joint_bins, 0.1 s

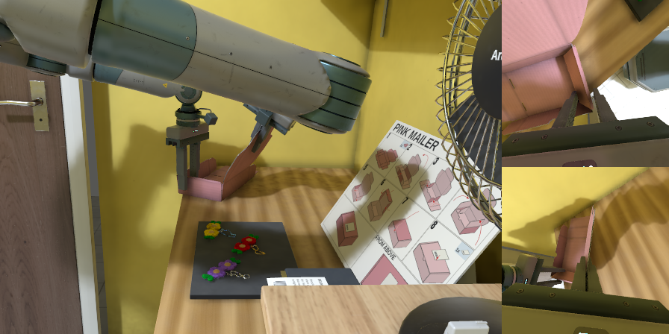R joints 66 48 -68 85 -95 57 34, 762 -258 149, 39 46 -80, 4 -88 -48, 2. L joints 78 -6 -98 50 -95 76 -38, 692 -95 33, 0 0 -100, -100 10 0, 39. Torso joints 755. Base. Camera -209 -675 416, 88 38 -30, 41 -91 5

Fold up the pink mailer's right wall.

128 128 128 128 128 128 128 0 128 128 128 128 128 128 130 71 128 128 128 128
